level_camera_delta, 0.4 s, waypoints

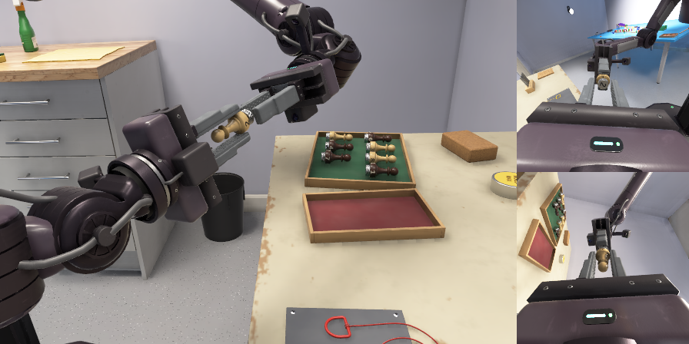R -38 158 463, 60 -13 79, -29 -96 5, 26. L -17 153 490, -61 13 -78, -73 28 62, 30. Camera 350, -2 43 90, 100 5 0

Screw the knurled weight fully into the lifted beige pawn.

R500499500474505468474 L500500501526494532501
